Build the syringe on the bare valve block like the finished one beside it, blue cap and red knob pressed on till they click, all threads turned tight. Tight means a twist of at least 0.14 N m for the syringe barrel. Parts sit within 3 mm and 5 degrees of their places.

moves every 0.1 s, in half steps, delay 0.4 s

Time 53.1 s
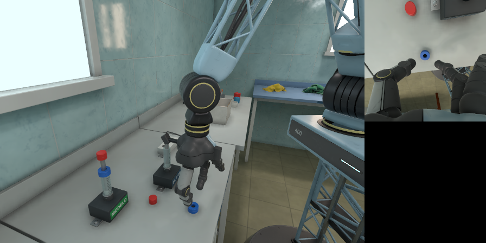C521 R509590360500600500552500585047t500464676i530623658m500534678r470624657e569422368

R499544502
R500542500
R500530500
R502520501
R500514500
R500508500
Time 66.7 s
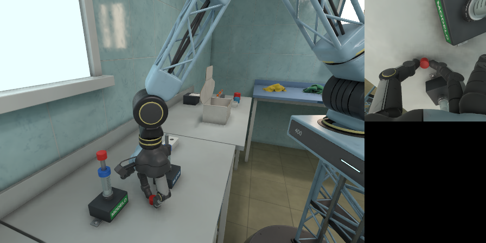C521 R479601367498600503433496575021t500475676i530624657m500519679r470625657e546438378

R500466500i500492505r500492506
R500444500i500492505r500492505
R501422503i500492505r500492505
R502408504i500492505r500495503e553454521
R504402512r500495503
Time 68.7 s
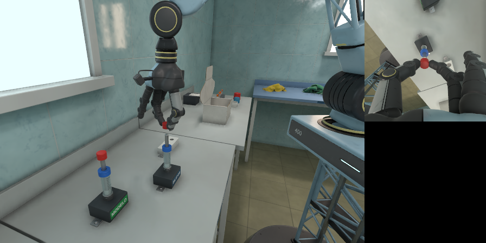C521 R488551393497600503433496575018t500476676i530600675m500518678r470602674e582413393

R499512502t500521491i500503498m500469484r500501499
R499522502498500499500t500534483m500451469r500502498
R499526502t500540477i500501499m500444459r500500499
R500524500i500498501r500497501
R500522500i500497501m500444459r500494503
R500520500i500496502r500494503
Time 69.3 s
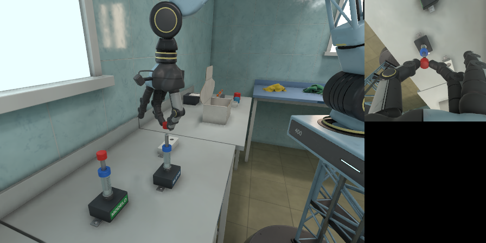C521 R488552393497600503433496575018t500477675i530600674m500518678r470601674e581414393

R500518500
R500518500i500496502r500497501
R502520501
R502526501
R502532501
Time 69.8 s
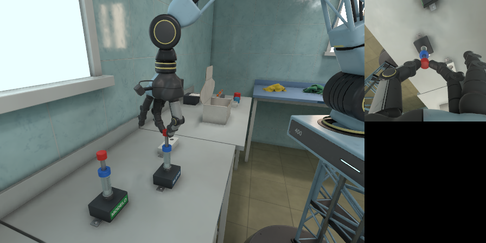C521 R488558394498600502433497575016t500478674i530599674m500517677r470599674e577415393

R502536501
hold
hold
R501528503
R501520503
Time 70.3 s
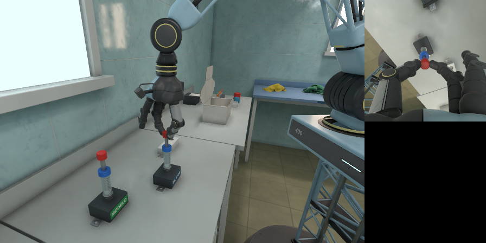C521 R488560393497600502433496575016t500479674i530595676m500518677r470594676e576416393

R502508501
R502498501
R500490500
R500484500
hold
R500494500
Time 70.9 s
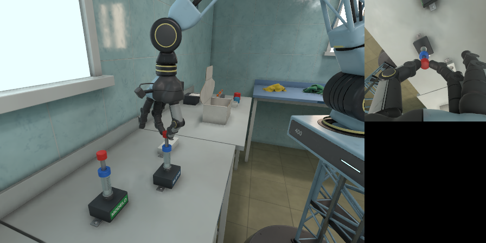C521 R488560394497600502433497575016t500478674i530595676m500518677r470595676e577416393

hold
hold
R500504500
R500508500
R500510500
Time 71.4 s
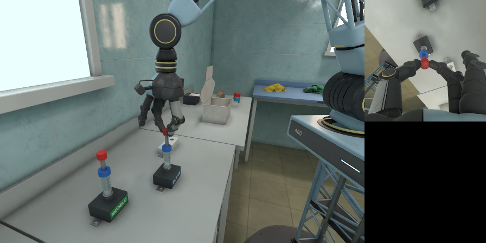C521 R488557394498600502433497575016t500478674i530595676m500517677r470595676e578415393

R500508500
R500506500
hold
hold
hold
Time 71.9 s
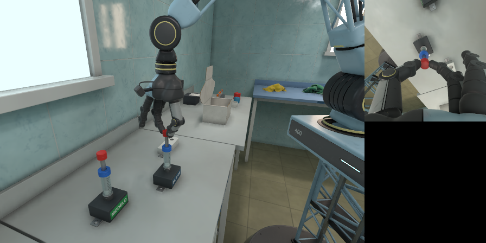C521 R488559394498600502433497575016t500478674i530595676m500517677r470595676e577415393

Rt500521491m500467484
R502500501500502500500t500499500m500499500
R502500501500504500500m500500501
Rm500500499
R500502500498502499500t500501499m500500499
R500500500498504499500t500500499m500500499
R500492500500502500500t500496500i500502499m500504500r500502499
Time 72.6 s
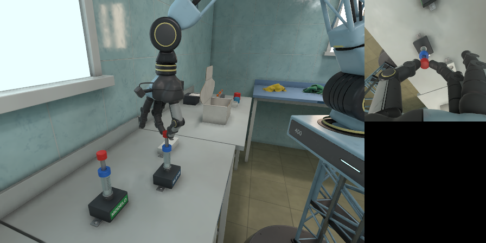C521 R488559394498600503434496575019t500476674i530595676m500519678r470595676e577416393

R500484500t500489501i500515492m500512501r500515492
R500468500500498500500t500484501i500518489m500516500r500520489
R500454500498498499500t500484501i500516490m500515500r500517490
R510438499498498499500t500486501i500515489m500513500r500514490
R522430500497498498500t500487501i500512491m500512501r500512491
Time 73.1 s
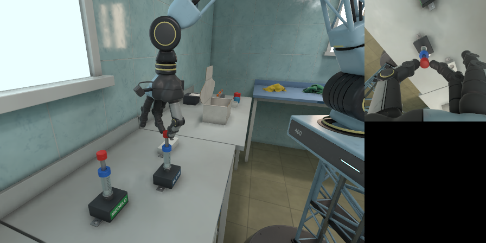C521 R488558394498600502436497577024t500474674i530596676m500522677r470595676e577416393

R539438502497498498500t500492501i500510492
R549454501t500496500m500505500r500506495
R543472500499498497500
R527484499
R512494500499498497500
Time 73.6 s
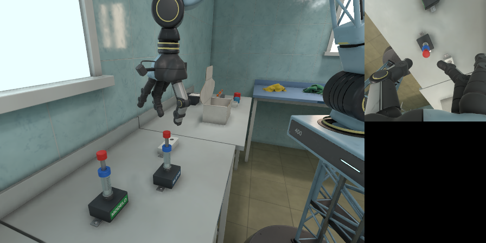C521 R491544394498600500434499576065t500454676i530621660m500542678r470621660e586412393

hold
hold
hold
hold
hold
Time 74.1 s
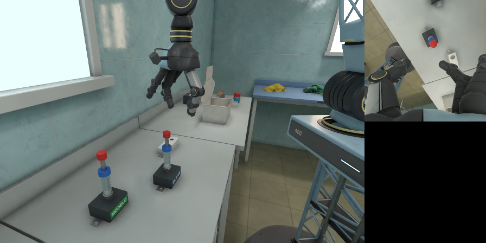C521 R499538394500600500433500575070t500452676i530624657m500545678r470624657e597408393

hold
hold
hold
hold
hold
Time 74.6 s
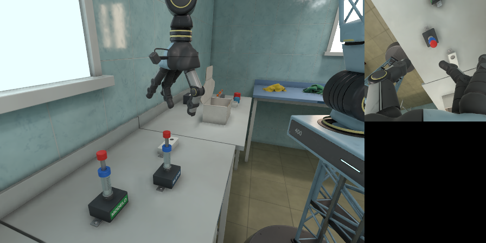C521 R499538394500600500433500574070t500452676i530624657m500546678r470624657e597408393

hold
hold
hold
hold
hold
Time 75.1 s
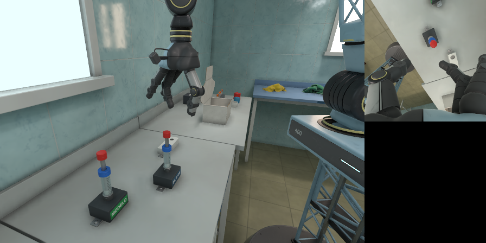C521 R499538394500600500433500574070t500452676i530624657m500546678r470624657e597408393

done
